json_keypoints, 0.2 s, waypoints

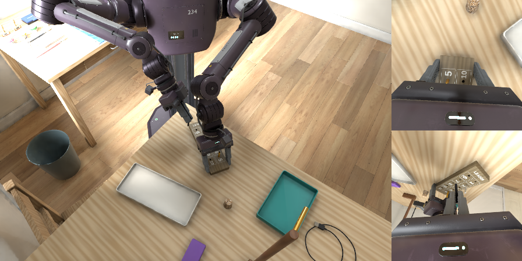R 509 -54 98, 49 41 -77, -82 52 -24, 5. L 668 21 18, 44 7 -89, 17 -99 0, 70. Camera 1060 -141 820, -56 12 -82, 19 98 1
{"right": {"points": [450.5, -102.6, 190.5, 519.2, -60.2, 100.9, 498.9, -47.3, 94.8]}, "left": {"points": [614.2, 11.8, 124.9, 675.2, -23.6, 17.9, 659.9, 64.7, 17.6]}}

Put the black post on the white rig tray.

{"right": {"points": [459.4, -119.7, 194.4, 530.2, -79.5, 105.7, 513.2, -73.0, 97.3]}, "left": {"points": [614.5, 12.1, 124.2, 674.4, -17.9, 17.3, 661.1, 59.0, 16.7]}}
